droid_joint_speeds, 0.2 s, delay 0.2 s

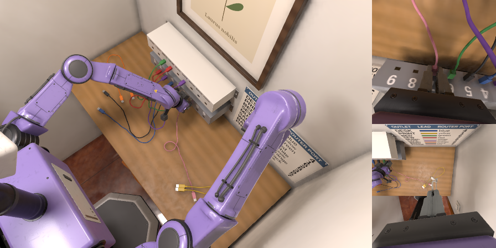R joints 131 17 63 37 2 -145 -116, 592 -234 545, 4 1 -100, 19 -98 0, 4. L joints 104 20 46 78 -85 -47 80, 668 143 122, 49 1 -87, -1 100 0, 14. Torso joints 830. Base. Camera 290 -303 1220, 26 31 -91, 78 -63 1

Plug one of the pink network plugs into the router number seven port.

[-0.07, -0.10, -0.01, -0.19, 0.04, -0.07, -0.03, 1.00, -0.07, -0.05, 0.03, -0.16, 0.07, 0.01, -0.12, 1.00, 0.000, 0.000, 0.000, 0.00]
